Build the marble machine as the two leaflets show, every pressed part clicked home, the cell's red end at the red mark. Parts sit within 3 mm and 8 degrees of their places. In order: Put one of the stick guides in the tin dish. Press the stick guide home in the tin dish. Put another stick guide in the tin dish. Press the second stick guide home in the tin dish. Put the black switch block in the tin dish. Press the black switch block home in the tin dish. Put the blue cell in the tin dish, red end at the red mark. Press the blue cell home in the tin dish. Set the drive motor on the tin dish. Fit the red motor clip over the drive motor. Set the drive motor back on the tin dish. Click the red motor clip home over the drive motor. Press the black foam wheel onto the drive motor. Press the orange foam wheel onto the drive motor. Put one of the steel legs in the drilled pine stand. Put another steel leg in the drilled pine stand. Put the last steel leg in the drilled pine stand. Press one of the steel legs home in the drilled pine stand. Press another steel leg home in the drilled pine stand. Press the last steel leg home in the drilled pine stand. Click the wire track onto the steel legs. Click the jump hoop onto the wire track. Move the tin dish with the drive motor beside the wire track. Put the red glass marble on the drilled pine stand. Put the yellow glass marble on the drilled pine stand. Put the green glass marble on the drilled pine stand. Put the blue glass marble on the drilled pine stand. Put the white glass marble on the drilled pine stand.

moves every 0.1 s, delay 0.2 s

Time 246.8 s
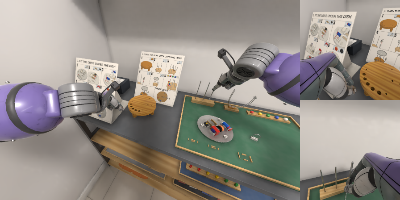C539 R574561356475590535580499560000t515541624i516555625m506545565r490542558e615530267 L468573334541587527555500417000t515462624i516445625m506457574r490460566e392536273 E500539

R429501505501471500500e481502524
R429499506501471500500e479502525
R428500506501470500500e475502527
R428500506501470501500e472502527
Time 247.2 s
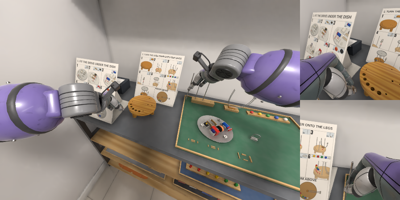C539 R538561358462590520542498591000t515541624i516555625m506545565r490542558e606530278 L468573334541587527555500417000t515462624i516445625m506457574r490460566e392536273 E500539

R428499506501471501500e467502528
R427499506501471500500e462502528
R427500507502471500500e456502528
R426507507502470501500e450505527
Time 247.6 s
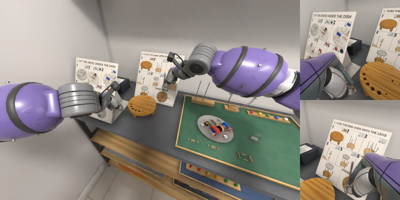C539 R511561360457590504505497600000t515541624i516555625m506545565r490542558e592531290 L468573334541587527555500417000t515462624i516445625m506457574r490460566e392536273 E500539

R430512506501472501500
R444511505501478501500
R464507503501485501500
R484503502
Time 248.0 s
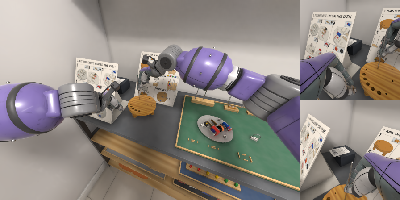C539 R480565362459590487462496593000t515541624i516555625m506545565r490542558e571533300 L468573334541587527555500417000t515462624i516445625m506457574r490460566e392536273 E500539

R495501501501498500500
hold
R500500500
hold
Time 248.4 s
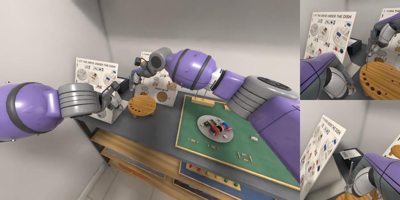C539 R477565362459590486459495591000t515541624i516555625m506545565r490542558e566534301 L468573334541587527555500417000t515462624i516445625m506457574r490460566e392536273 E500539

hold
R500502501499501500500
R500504501498501499500
R500505501
R500504501499500499500
R500503500
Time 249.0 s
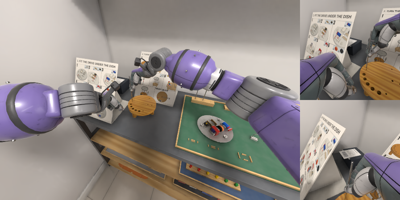C539 R477566362460590485459497591000t515541624i516555625m506545565r490542558e565535301 L468573334541587527555500417000t515462624i516445625m506457574r490460566e392536273 E500539

R500502500t502508498m500500499r500501499
R500502500
R500502500
hold
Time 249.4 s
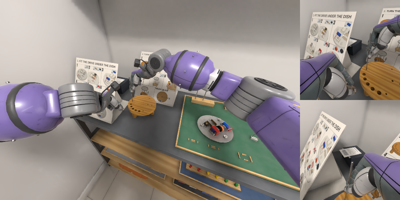C539 R477567362460591485459498591000t515540625i516555625m506545565r490542557e565535301 L468573334541587527555500417000t515462624i516445625m506457574r490460566e392536273 E500539

hold
hold
R500502501
R500505501
R500505501
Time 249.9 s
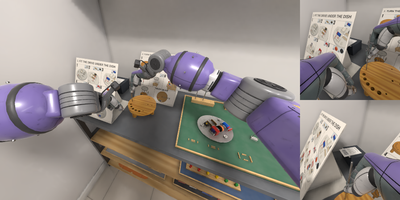C539 R477568362460591485460498591000t516540625i516555625m506545565r490543557e565535301 L468573334541587527555500417000t515462624i516445625m506457574r490460566e392536273 E500539

R500503501t501507498i501494498
Rt500502499i500498499
R500501500t500499500i500501500
Rt500499500i500502500
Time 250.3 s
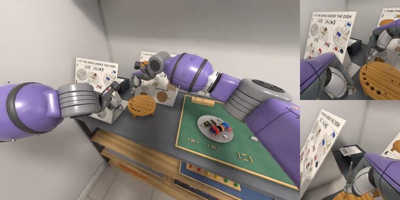C539 R477570363460591485459498591000t516540625i516555625m506545565r490543557e565536301 L468573334541587527555500417000t515462624i516445625m506457574r490460566e392536273 E500539

Rt500498500i500502500
Rt500498500i500503500
Rt500493500i499506500m500500502r500499501
Rt500493499i499506500m500499505r500499505
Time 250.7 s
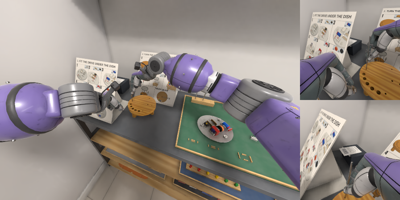C539 R477570363460591485459498591000t516538625i516557625m506545565r490543557e565536301 L468573334541587527555500417000t515462624i516445625m506457574r490460566e392536273 E500539

Ri499504500m500500504r500498506
Rm500501504r500499506
Rm500501503r500499504
Rr500500503
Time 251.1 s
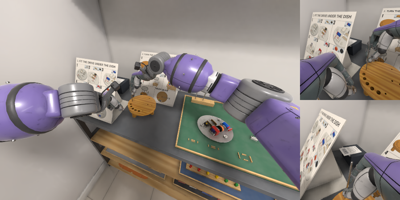C539 R477570363460591485460498591008t515531624i515563625m507545570r490540563e565536301 L468573334541587527555500417000t515462624i516445625m506457574r490460566e392536273 E500539

Rm500500502
hold
Rm500500502
R501499500
R502494501m500499501
R505489502
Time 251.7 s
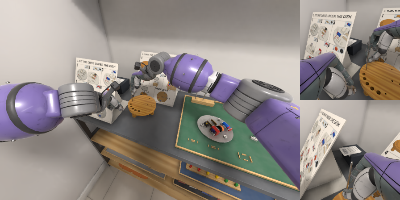C539 R477570363460591485460498591008t516531624i515563625m507545573r490541566e565536301 L468573334541587527555500417000t515462624i516445625m506457574r490460566e392536273 E500539

R508482503m499499501
R509476504t499501500i500498500e504485500
R509467504t500502499i501497499e503481500
R511461503t500506498i501494498m500500497r500500497e504479499
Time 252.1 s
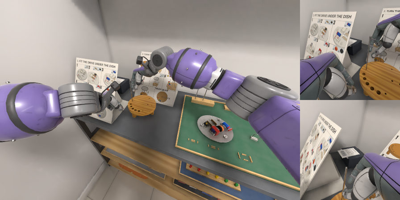C539 R480562364460591485460498591007t515531624i515562625m506544574r490541566e566532301 L468573334541587527555500417000t515462624i516445625m506457574r490460566e392536273 E500539

R518469502500505500500t500499500i500501500m501500500r500500501
R529483502499511500500t500502500i500498500m500500499r499500500
R547496501499519500500t500503500i500497500m500500497r500500498
R562504500500526500500r500500497
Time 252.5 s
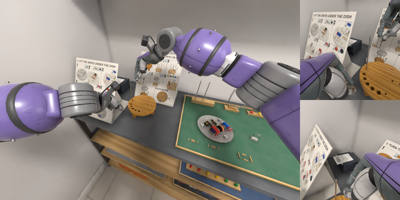C539 R491550365459590489471498596003t515534623i516559625m506544573r490540565e572526300 L468573334542587527555500417000t515462624i516445625m506457574r490460566e392536273 E500539

R569508500499529500500t499498501i499503501m500500502r500500502e548498477
R570508500499530500500m500499503
R570508500499531500500r500500503
R570509500499531500500m500500501
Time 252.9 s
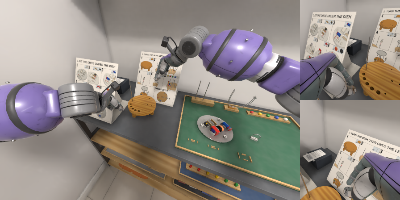C539 R521553366458590508515498599003t515533624i516560625m506543573r490540566e592525290 L468573334542587527555500416000t515462624i516445625m506457574r490460566e392536273 E500539

R570508501499531500500e527500477
R569508501499531500500e522498480
R571508500499531500500e520500480
R570509500499531499500e515503484
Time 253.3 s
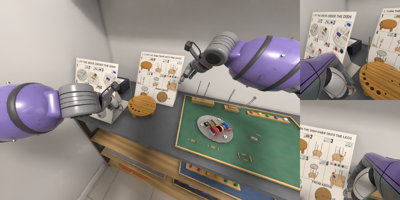C539 R548556367463590524553499585005t515533624i515561625m506543574r490540566e604526280 L468573334542587527555500417000t515462624i516445625m506457574r490460566e392536273 E500539

R569507501499531499500e511502487
R564510502499529499500e506502493
R548508502499522500500
R532509502499515500500
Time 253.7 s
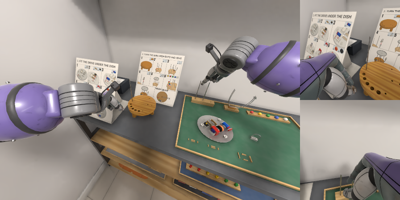C539 R581560367479590537587500549005t514533624i515561625m506543574r490540566e610527274 L468573334541587527555500417000t515462624i516445625m506457574r490460566e392536273 E500539

R515513503
R503520504500502499500
R498523504
R498522504
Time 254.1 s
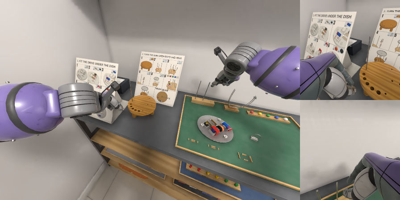C539 R587566369482590539591500541005t514533624i515561625m506543574r490540566e610529274 L468573334541587527555500417000t515462624i516445625m506457574r490460566e392536273 E500539

R498518503
R498512502
R499505501
hold
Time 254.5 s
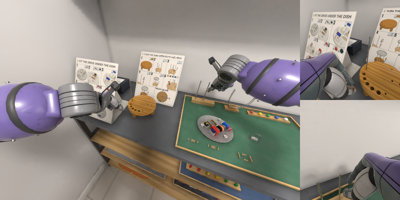C539 R586573370483590539591500541005t514533624i515561625m506543574r490540566e609532275 L468573334541587527555500417000t515462624i516445625m506457574r490460566e392536273 E500539

hold
hold
R499504502
R498508504499500500500
R497513507e494501507
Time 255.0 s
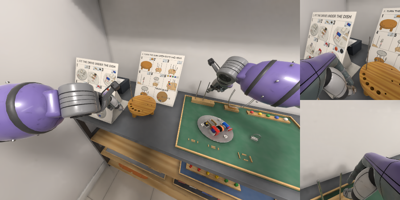C539 R586574370483590539591500541005t514533624i515561625m506543574r490540566e609533275 L468573334541587527555500417000t515462624i516445625m506457574r490460566e392536273 E500539

R496517509498500499500
R496515508
R497510505
R499504502
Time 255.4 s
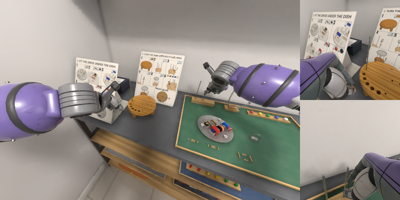C539 R584580374483592536591500541005t514533624i515561625m506543574r490540566e605534279 L468573334541587527555500417000t515462624i516445625m506457574r490460566e392536273 E500539

hold
hold
Rt501505500i501495500
hold
Ri500495500
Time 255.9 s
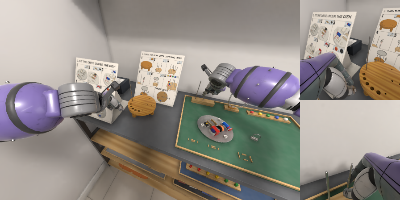C539 R584581374483592537591500541005t515533624i515561625m506543574r490540566e605535279 L468573334541587527555500417000t515462624i516445625m506457574r490460566e392536273 E500539

Rt500504500i500495500
Rt500504500i501495500
Rt500504500i501495499
Rt500503499r500500499
